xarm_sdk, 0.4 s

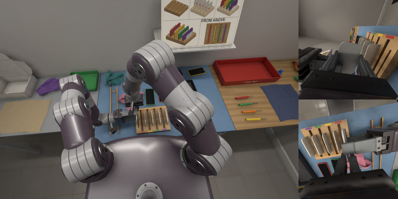R 356 61 965, 0 0 -100, -7 100 0, 14. L 323 63 941, 8 -100 -1, 1 1 -100, 59. Base. Head -3 60. Camera 9 -1 1673, 49 -3 -87, -5 -100 0
right.set_servo_cartesian([355.7, 61.0, 965.1, 179.9, 0.3, -176.0])
right.set_gripper_position(122)
left.set_servo_cartesian([322.8, 62.7, 941.3, -90.5, 0.4, -175.4])
left.set_gripper_position(532)
base.move(0.0, 0.0, 0.0)
head.move(-2.9, 60.2)

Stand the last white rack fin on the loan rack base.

right.set_servo_cartesian([355.7, 61.0, 962.9, 179.8, 0.3, -176.0])
left.set_servo_cartesian([322.7, 62.6, 941.4, -90.5, 0.4, -175.4])
left.set_gripper_position(430)
head.move(-3.0, 60.1)
